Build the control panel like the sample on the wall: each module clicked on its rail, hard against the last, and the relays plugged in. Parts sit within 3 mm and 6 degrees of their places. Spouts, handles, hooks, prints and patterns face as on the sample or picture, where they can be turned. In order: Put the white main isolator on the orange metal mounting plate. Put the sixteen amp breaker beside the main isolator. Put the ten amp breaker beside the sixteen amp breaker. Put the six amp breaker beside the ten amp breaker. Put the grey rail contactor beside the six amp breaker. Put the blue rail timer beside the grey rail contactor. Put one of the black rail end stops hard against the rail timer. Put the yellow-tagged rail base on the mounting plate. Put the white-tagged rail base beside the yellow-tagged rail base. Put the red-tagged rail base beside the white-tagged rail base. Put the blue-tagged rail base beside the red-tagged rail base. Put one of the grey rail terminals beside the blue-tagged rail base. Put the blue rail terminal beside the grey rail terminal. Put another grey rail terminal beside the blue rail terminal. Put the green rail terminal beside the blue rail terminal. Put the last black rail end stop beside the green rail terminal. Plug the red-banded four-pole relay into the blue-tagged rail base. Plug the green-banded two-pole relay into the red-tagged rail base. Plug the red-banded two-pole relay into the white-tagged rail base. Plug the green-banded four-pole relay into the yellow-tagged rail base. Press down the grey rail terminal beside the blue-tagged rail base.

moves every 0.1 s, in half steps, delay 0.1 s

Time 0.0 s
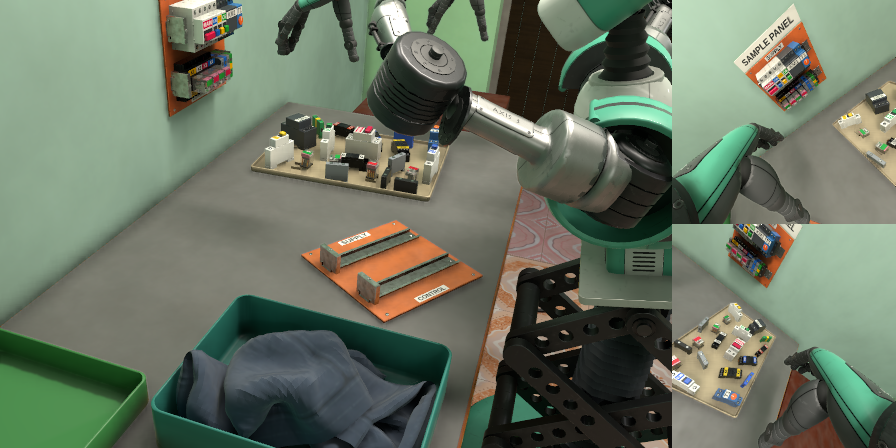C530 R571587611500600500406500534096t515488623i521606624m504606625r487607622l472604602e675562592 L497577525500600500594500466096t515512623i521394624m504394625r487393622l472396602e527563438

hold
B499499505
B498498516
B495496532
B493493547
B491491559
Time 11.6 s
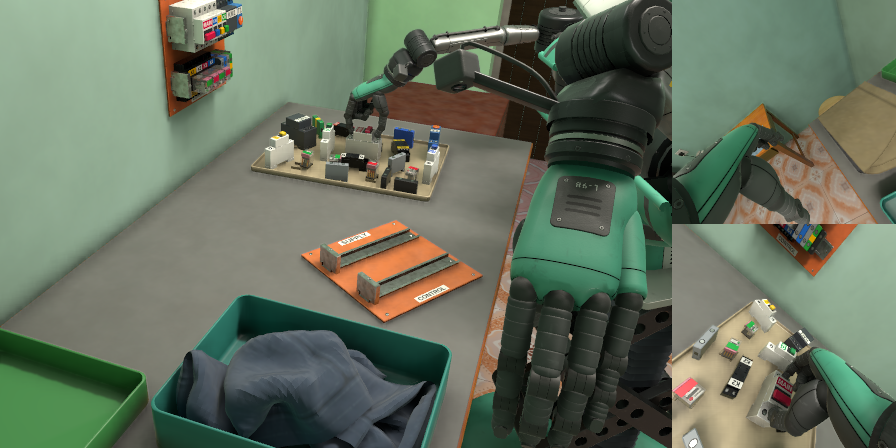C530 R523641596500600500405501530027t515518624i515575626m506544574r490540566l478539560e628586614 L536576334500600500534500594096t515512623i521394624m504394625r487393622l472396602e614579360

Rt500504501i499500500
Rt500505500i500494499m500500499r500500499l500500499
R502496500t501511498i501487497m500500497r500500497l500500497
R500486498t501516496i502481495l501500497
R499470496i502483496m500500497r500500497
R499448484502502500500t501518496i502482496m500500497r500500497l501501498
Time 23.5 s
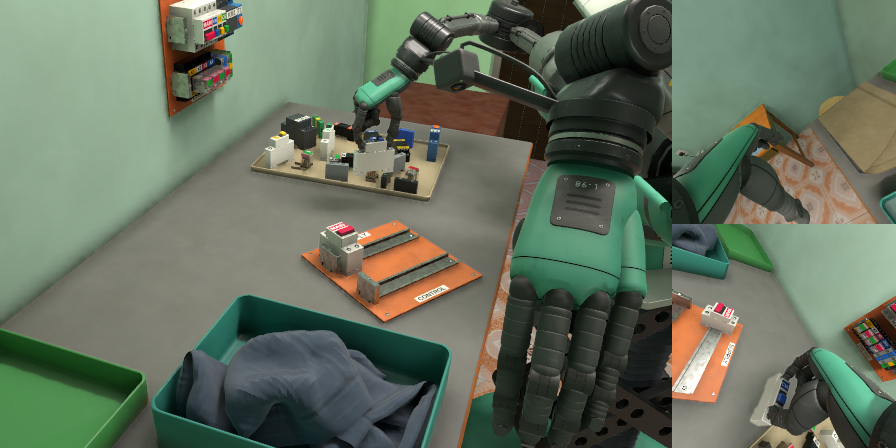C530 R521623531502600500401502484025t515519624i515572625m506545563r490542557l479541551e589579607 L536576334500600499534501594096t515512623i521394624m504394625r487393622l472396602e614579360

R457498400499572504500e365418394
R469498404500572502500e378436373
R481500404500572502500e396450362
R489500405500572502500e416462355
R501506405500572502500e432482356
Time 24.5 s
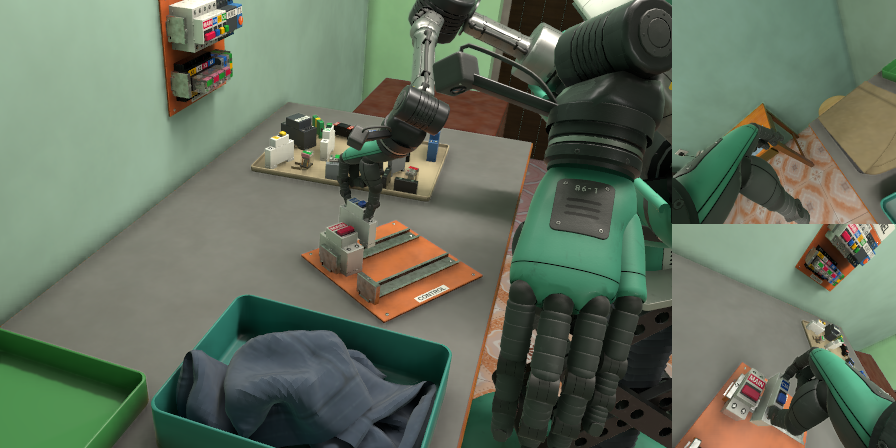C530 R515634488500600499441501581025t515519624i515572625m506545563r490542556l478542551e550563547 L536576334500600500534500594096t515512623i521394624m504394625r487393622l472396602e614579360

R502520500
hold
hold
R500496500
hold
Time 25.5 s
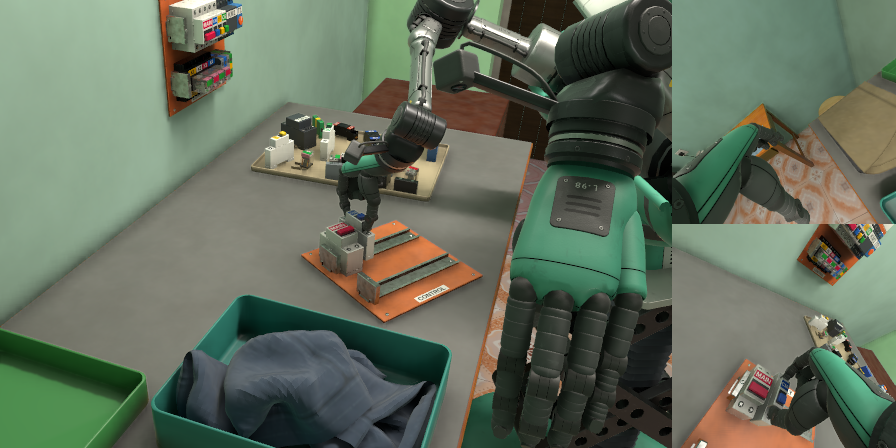C530 R514637488501600499441501581025t515519624i515572625m506545563r490542556l478542551e549565546 L536576334500600500534501594096t515512623i521394624m504394625r487393622l472396602e614579360

R495506495
R496508497
R500512500
R500516500
R500516500
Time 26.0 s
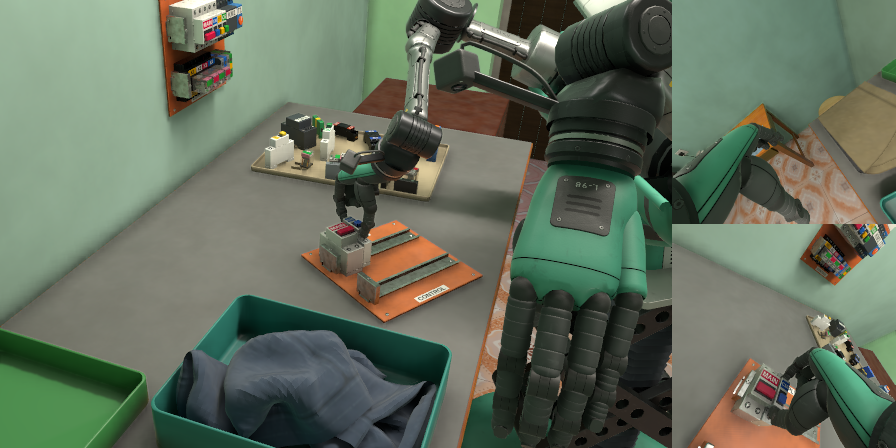C530 R513640487501600500441501581025t515519624i515572625m506545563r490542556l478542551e549567544 L536576334500600500534501594096t515512623i521394624m504394625r487393622l472396602e614579360

R500516500
R502522500500500498500
R500528502
R500532500
hold
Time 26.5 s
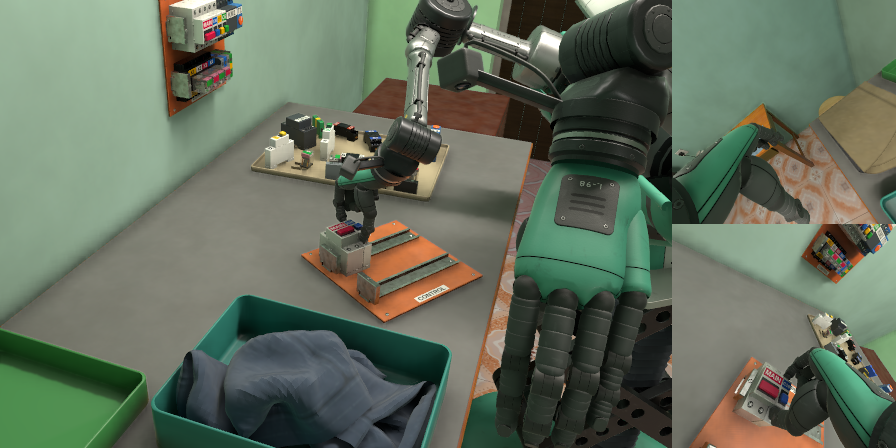C530 R513642487500600500441500581024t514519624i514572624m506545563r490542556l478542551e548568544 L537576334500600500534501594096t515512623i521394624m504394625r487393622l472396602e614578360

hold
hold
R500522502t502513498i502486498r500501500
R502514502t502511499i502488499
R502506500t502509499i502490499
R500498500t501508499i501492499e502492498
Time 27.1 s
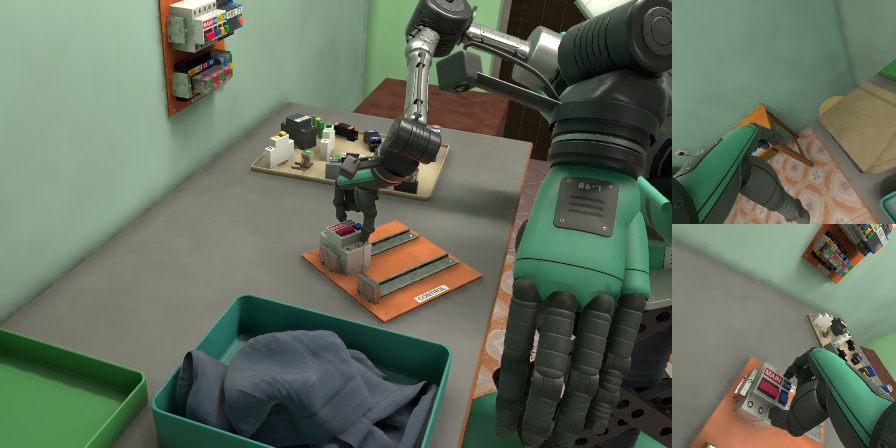C530 R513641487501600500441501581025t514518624i514572625m506545563r490543556l478542551e548568544 L536577334500600500534500594096t515512623i521394624m504394625r487393622l472396602e614579360

R500494500t501507500i501493499l500500501
R502492500t501506500m500500501r500500501
R502492500i501494500m500500502r500499502l501499502
Rt501506499i501494499
Rm500499502r500499502l501499502
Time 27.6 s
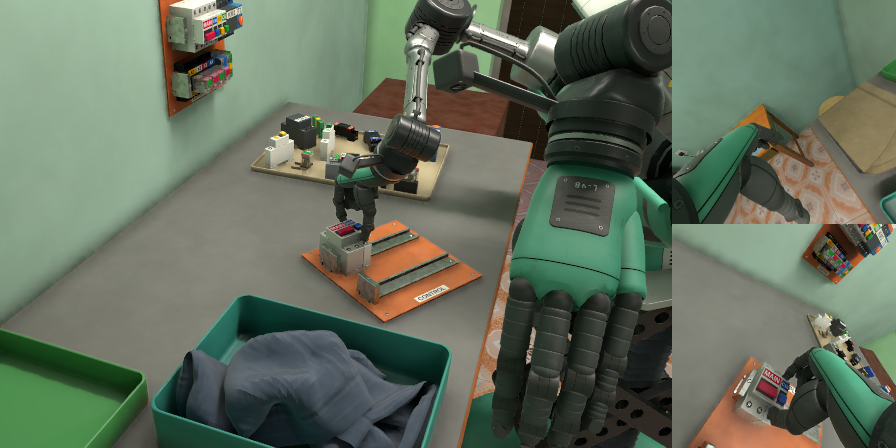C530 R513641487502600500441501581026t515518624i515573626m506545565r490542558l479541552e549567544 L536576334500600500534500594096t515512623i521394624m504394625r487393622l472396602e614579360

Rt500505499m500499502
Rt500504499i501495499
Rt500501500i500498500m500501500
R500494500t500499500i500501500m500501499r500500499l500500499
R500482500t500499500i500502500
R500470502500498500500t500498500i500502500m500500499
R496454515500492500500t500498500i500503500
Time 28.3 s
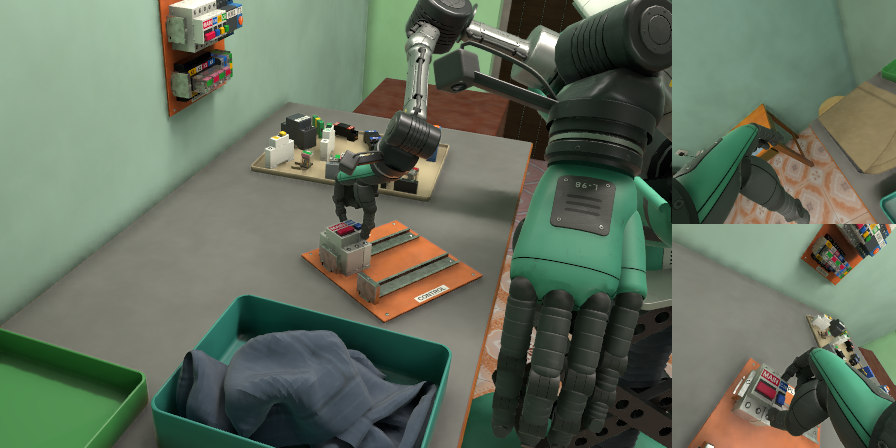C530 R513638487501600500441501581028t515516624i515574625m506545565r490542558l479540553e549565545 L536576334500600500534500594096t515512623i521394624m504394625r487393622l472396602e614579360

R488442535502482498500t500494500i500507500m500499503r500500502l500500502
R475450567503464496500t500493500i500509500m500499505r500500504l500499504e526470581
R463468595505448497500t500495500m500499507l500499503e537480613
R456484611505440497500m500500506r499500503e545500627
R456496614505438497500i500501500l500500502e553516626
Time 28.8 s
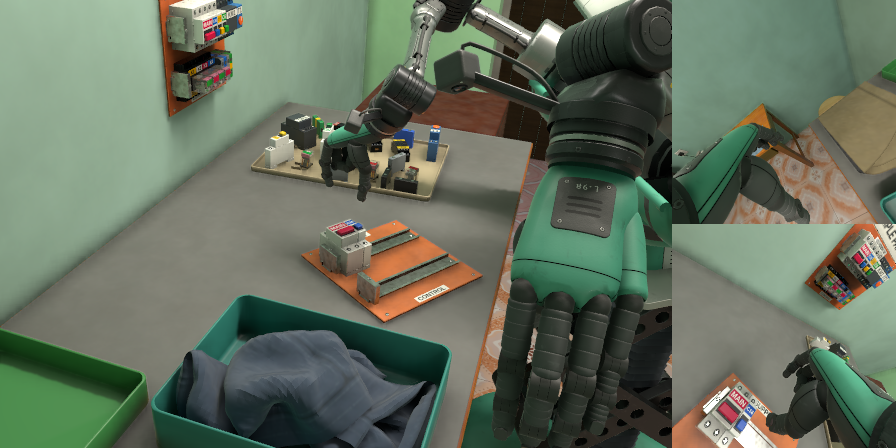C530 R507626503503600503419501558039t514510624i515584626m506543571r490542562l478539556e557561569 L536577334500600500534500594096t515512623i521394624m504394625r487393622l472396602e614579360

R456498613506438499500m500500502r500500502
R458498613506438499500r500500502
R460500613506438499500l501500502
R458498613506438499500r500499501e570540580
R458500615508438501500r500499501e565538563
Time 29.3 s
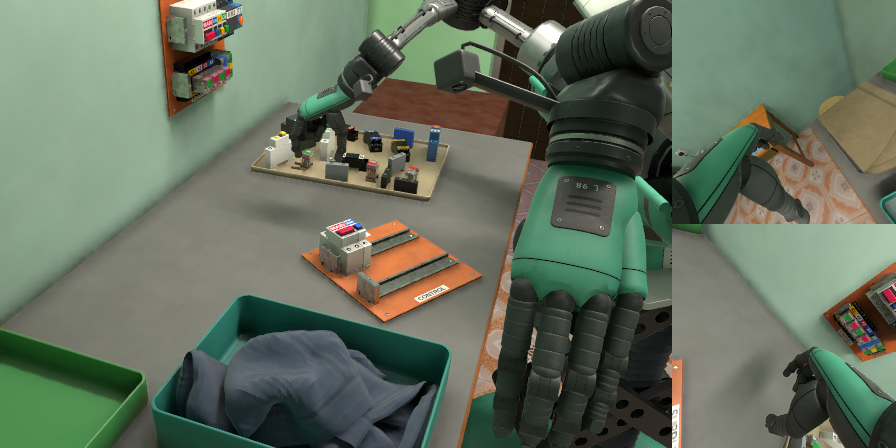C530 R495626534501600509400501504040t515509624i515584626m506543574r490542564l479539558e575570597 L536576334500600500534500594096t515512623i521394624m504394625r487393622l472396602e614579360

R458498615508436501500l500500501e555540549
R458502615506436501500r500499501e539534533
R456500614506436503500
R458504613505436505500
R461510609505440505500
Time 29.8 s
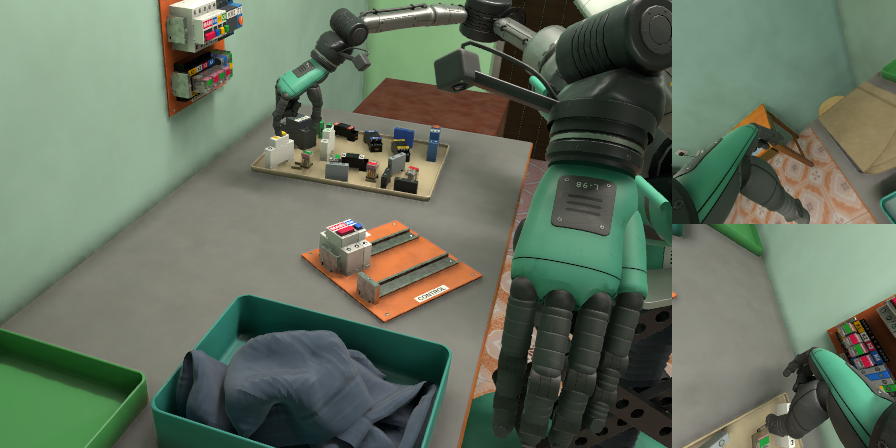C530 R483626566493599512414500448040t515509624i515584626m506543574r490540566l479539559e583578605 L536576334500600500534500594096t515512623i521394624m504394625r487393622l472396602e614578360

R466526590503450505500
R476538563502462502500
R487540532502478502500
R496534512
R500520500
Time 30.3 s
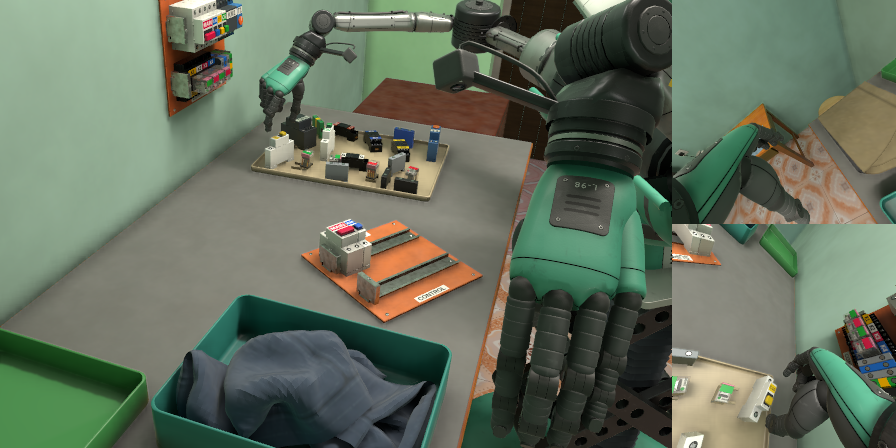C530 R476635584486598511437500423040t515509624i515584626m506543574r490540566l478539559e578583602 L536576334500600500534501594096t515512623i521394624m504394625r487393622l472396602e614578360

hold
hold
hold
hold
R500510500t500505500i500496500
R500522498
